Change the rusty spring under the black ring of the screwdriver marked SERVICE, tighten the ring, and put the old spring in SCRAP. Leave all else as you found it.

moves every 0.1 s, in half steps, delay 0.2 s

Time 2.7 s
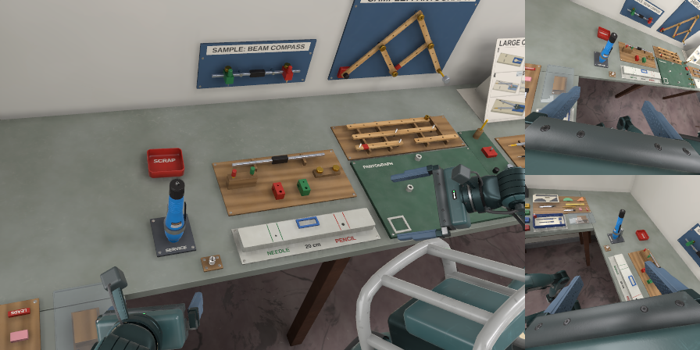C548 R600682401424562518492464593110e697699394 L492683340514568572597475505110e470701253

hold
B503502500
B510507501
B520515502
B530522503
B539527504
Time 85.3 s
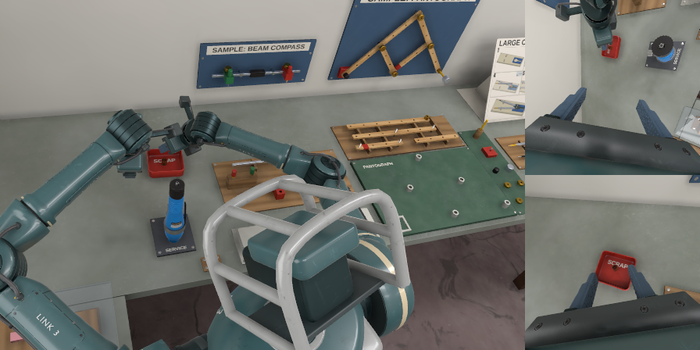C548 R483746489460580546576500566058e576709442 L464702435489584553511554417090e428677347

R524466473
R511482485
hold
hold
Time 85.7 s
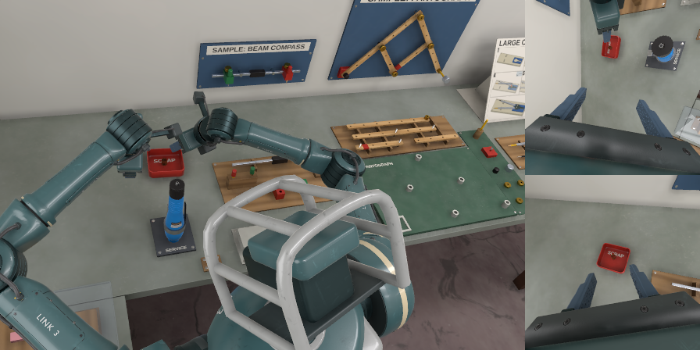C548 R490735480460580546576500565059e585705443 L464701435489584553511554417090e428677347

hold
R500500500
hold
hold
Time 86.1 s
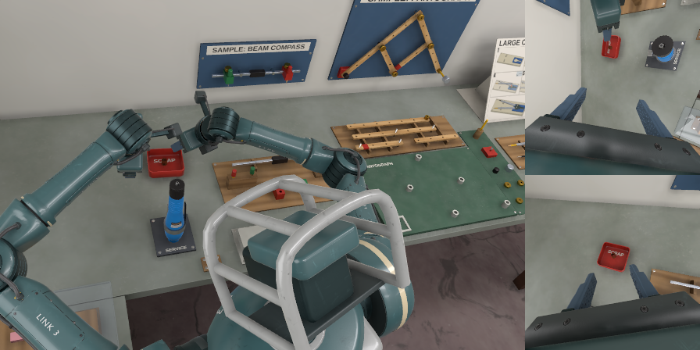C548 R491734479461580545576500565059e585705443 L464702435489584553511554417090e428677347

hold
hold
hold
hold
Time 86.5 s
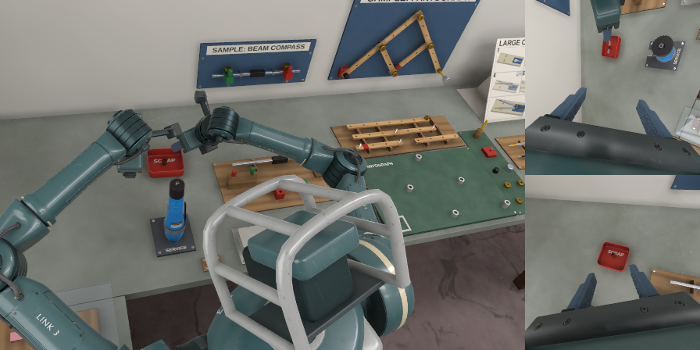C548 R491734479461580545576500566059e585705443 L464701435489584553511554417090e428677347

hold
hold
hold
hold
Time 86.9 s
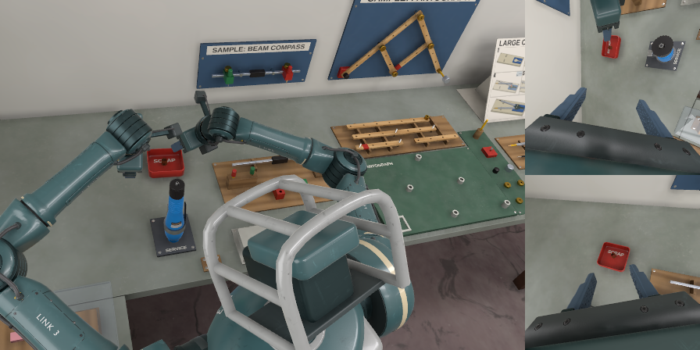C548 R491734479461580545576500566059e585705443 L464701435489584553511554417090e428677347

done
